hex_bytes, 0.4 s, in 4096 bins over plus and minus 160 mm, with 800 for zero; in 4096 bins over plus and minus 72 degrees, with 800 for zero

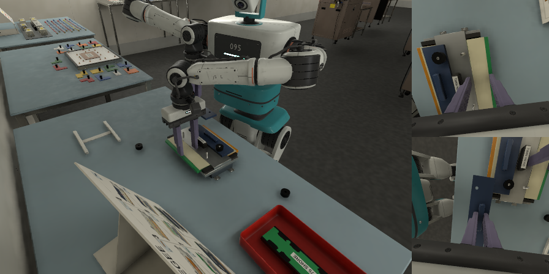R -43 447 842, 0 100 0, -80 0 -60, 13. L -62 500 627, 3 100 2, -80 3 -60, 46. Base. Camera 1404, 0 59 81, 100 0 0

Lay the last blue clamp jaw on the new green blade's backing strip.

800800800800800800FF27FD819793800800800A3F800800800
